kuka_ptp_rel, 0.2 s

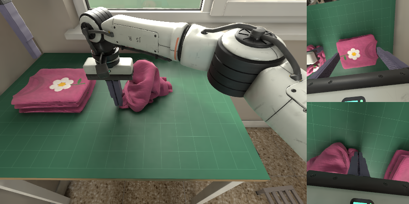R joints 94 -16 -93 48 -85 89 -116, 495 125 782, 1 1 -100, 0 100 1, 3. L joints -34 138 38 75 128 -93 16, 489 374 978, 0 0 -100, 0 100 0, 128. Torso joints 196. Base. Head 0 48. Camera 149 0 1163, 67 0 -74, 0 -100 0

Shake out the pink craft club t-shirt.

R: PTP_REL {A1 1.45, A2 2.36, A3 0.96, A4 3.67, A5 0.22, A6 -0.10, A7 1.39}
R: GRIP(0.0)
